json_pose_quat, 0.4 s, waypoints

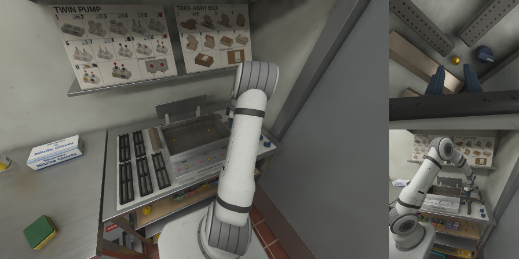R 530 -321 974, 0 0 -100, -79 61 0, 32. Base. Camera 1 121 1542, 68 -25 -68, -35 -94 0
{"arm": {"position": [0.530, -0.321, 0.974], "rotation": [0.001, 0.439, -0.898, 0.000], "gripper": 0.032}, "base": [0.000, 0.000, 0.000]}

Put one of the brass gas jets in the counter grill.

{"arm": {"position": [0.526, -0.322, 0.933], "rotation": [0.001, 0.440, -0.898, 0.000]}}
